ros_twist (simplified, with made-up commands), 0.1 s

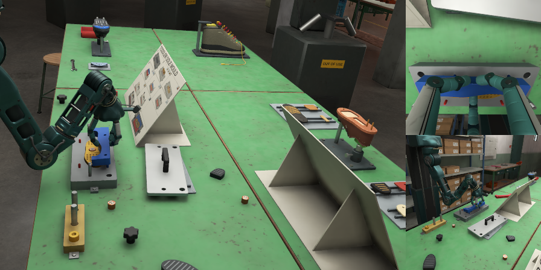R 396 187 79, 1 0 -100, -46 -89 -1, 28, tips 0 -14 146, 13 7 147, -33 19 154. Base. Camera 370 -1070 746, 24 86 -44, 97 -21 11

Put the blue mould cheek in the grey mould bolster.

twist: {linear: {x: -0.002, y: 0.001, z: -0.007}, angular: {x: 0.00, y: 0.00, z: 0.00}}
gripper: {position: 0.013}
thumb: {thumb_x: 0.000, thumb_y: 0.000, thumb_z: 0.000}
index: {index_x: 0.000, index_y: 0.000, index_z: 0.000}
middle: {middle_x: 0.000, middle_y: 0.000, middle_z: 0.000}
cmd_vel: {linear: {x: 0.000, y: 0.000}, angular: {z: 0.00}}
